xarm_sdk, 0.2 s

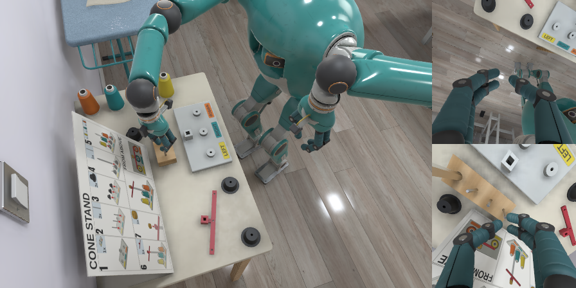R 608 45 110, -5 6 -100, -37 93 7, 6, tips 0 -11 143, 12 12 145, -12 12 145. L 351 338 274, 0 0 -100, 0 -100 0, 15, tips 0 17 146, 12 -15 147, -12 -15 147. Base. Camera 784 523 964, -31 -38 -87, -79 61 2
right.set_servo_cartesian([608.1, 45.2, 110.4, 176.0, -1.4, -158.4])
right.set_gripper_position(41)
right.move_thumb(0.0, -11.0, 143.0)
right.move_index(11.5, 12.1, 144.8)
right.move_middle(-11.5, 12.1, 144.8)
left.set_servo_cartesian([351.3, 338.3, 274.2, -179.9, -0.1, 0.1])
left.set_gripper_position(102)
left.move_thumb(0.0, 16.8, 145.9)
left.move_index(11.5, -15.5, 146.7)
left.move_middle(-11.5, -15.5, 146.7)
base.move(0.0, 0.0, 0.0)

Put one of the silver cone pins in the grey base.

right.set_servo_cartesian([613.8, 47.0, 109.0, 175.8, -0.9, -157.6])
right.set_gripper_position(107)
right.move_thumb(0.0, -17.2, 145.5)
right.move_index(11.5, 16.3, 146.9)
right.move_middle(-11.5, 16.3, 146.9)
left.set_servo_cartesian([351.2, 338.1, 274.0, -180.0, 0.0, 0.1])
left.set_gripper_position(104)
left.move_thumb(0.0, 17.0, 145.4)
left.move_index(11.5, -15.8, 146.8)
left.move_middle(-11.5, -15.8, 146.8)
base.move(-0.1, 0.2, 0.0)
